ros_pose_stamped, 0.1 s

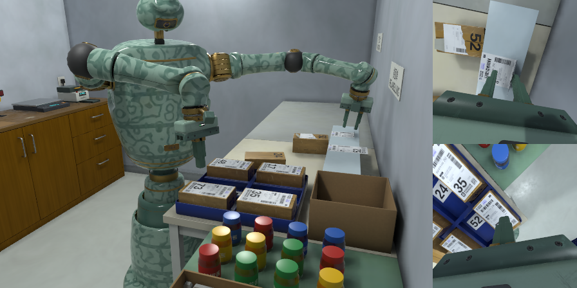R 556 -36 162, 9 3 -100, 26 -97 -1, 0. L 384 670 141, -24 6 -97, 71 69 -13, 33. Base. Camera 1342 -334 475, -87 38 -30, 41 91 -2
right_pose: {position: {x: 0.5562, y: -0.0365, z: 0.1622}, orientation: {x: -0.990, y: -0.131, z: -0.045, w: 0.009}}
right_gripper: {position: 0.0000}
left_pose: {position: {x: 0.3838, y: 0.6702, z: 0.1414}, orientation: {x: -0.390, y: -0.912, z: 0.021, w: 0.123}}
left_gripper: {position: 0.0328}
base: {forward: 0.0000, left: 0.0000, turn_left: 0.000}

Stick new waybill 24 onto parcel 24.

right_pose: {position: {x: 0.5564, y: -0.0365, z: 0.1620}, orientation: {x: -0.990, y: -0.131, z: -0.045, w: 0.009}}
right_gripper: {position: 0.0002}
left_pose: {position: {x: 0.3916, y: 0.6780, z: 0.1398}, orientation: {x: -0.390, y: -0.913, z: 0.016, w: 0.120}}
left_gripper: {position: 0.0108}
